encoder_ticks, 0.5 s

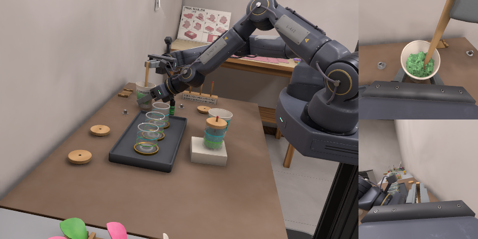R joints 39 86 61 60 17 52 -113, 672 -86 158, 32 94 6, 95 -32 -3, 9. L joints -45 84 -40 80 -4 -19 33, 673 -54 29, 78 -21 -59, -26 -97 0, 52. Torso joints 556. Base. Camera 421 1112 462, 9 -92 -39, -98 -14 12
2496,3029,2737,2730,2245,2640,766,9,1539,2999,1588,2957,2003,1835,2418,52,556,0,0,2048

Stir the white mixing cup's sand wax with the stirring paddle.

2427,2997,2700,2737,2224,2564,810,0,1537,2999,1587,2958,2004,1835,2418,49,556,0,0,2048
